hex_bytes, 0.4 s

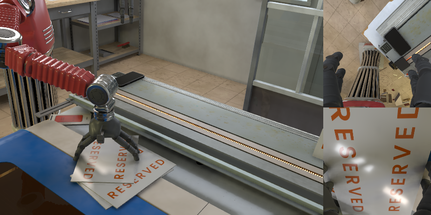R -144 639 863, 2 100 3, -100 2 -2, 126, tips 18 -94 133, 18 92 135, -18 92 135, -18 -94 134. L -141 344 1500, 0 100 0, 13 0 -99, 126, tips 18 74 147, 18 -74 147, -18 -74 147, -18 74 147. Camera 1529, 2 47 88, 100 -4 0

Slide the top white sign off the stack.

7578948027DB7E447400080281C8178007E980C8007EE807800818809800800800800800800000800800800800800800800800800800800800
